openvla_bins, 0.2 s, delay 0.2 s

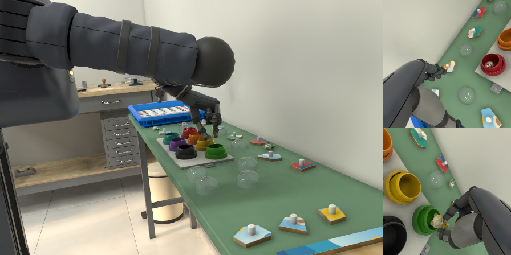R 55 20 908, 25 96 -14, 88 -17 44, 6, tips 15 31 125, 15 60 126, 6 44 67, -10 41 60, -21 40 55. L -71 -113 1257, 8 97 22, -99 4 15, 96, tips 15 12 123, 21 -106 124, 4 -106 125, -13 -107 122, -28 -104 102. Base. Camera 301, -8 -97 -22

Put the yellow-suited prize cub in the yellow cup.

124 124 143 117 107 114 0 128 128 128 128 128 128 128 128 128 128 128 128 128 128 128 128 128 128 128 128 128 255 128 128 128 128 128 128 128 128 128 128 128 128 128 128 128 128 128 128
